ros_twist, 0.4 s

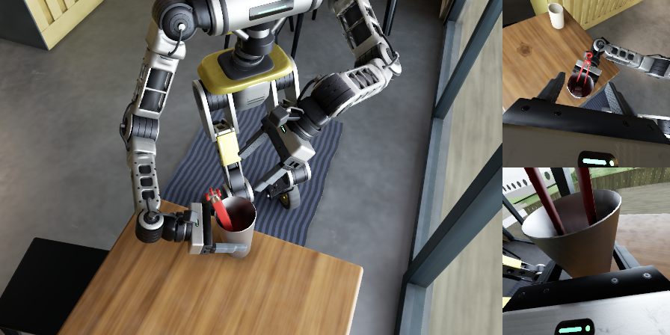R 462 -245 847, 30 91 -29, 95 -31 0, 82. L 463 -210 1074, -5 -72 -69, -100 7 0, 75. Camera 896 -404 1709, -55 24 -80, 41 91 0

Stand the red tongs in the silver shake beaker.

right_twist: {linear: {x: 0.001, y: -0.002, z: 0.002}, angular: {x: 0.00, y: 0.00, z: 0.00}}
right_gripper: {position: 0.072}
left_twist: {linear: {x: 0.000, y: 0.004, z: 0.005}, angular: {x: 0.00, y: 0.00, z: 0.00}}
left_gripper: {position: 0.075}
